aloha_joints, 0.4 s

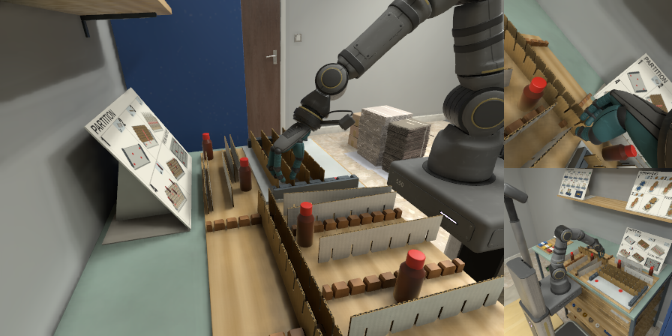R joints 22 10 16 121 29 15 -40, 497 -7 113, 1 3 -100, 99 13 1, 12, tips 13 27 104, 18 51 105, 4 51 105. Torso joints 583. Base. Camera 662 514 402, -15 -89 -44, -98 19 -5
[0.376, 0.176, 0.273, 2.110, 0.514, 0.262, -0.697, 0.14, 0.013, 0.027, 0.104, 0.018, 0.051, 0.105, 0.004, 0.051, 0.105, 0.583, 0.000, 0.000, 0.000]

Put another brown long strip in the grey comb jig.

[-0.308, 0.326, -0.140, 1.892, -0.065, 0.278, 0.173, 0.15, 0.013, 0.027, 0.104, 0.018, 0.051, 0.105, 0.004, 0.050, 0.105, 0.583, 0.000, 0.000, 0.000]
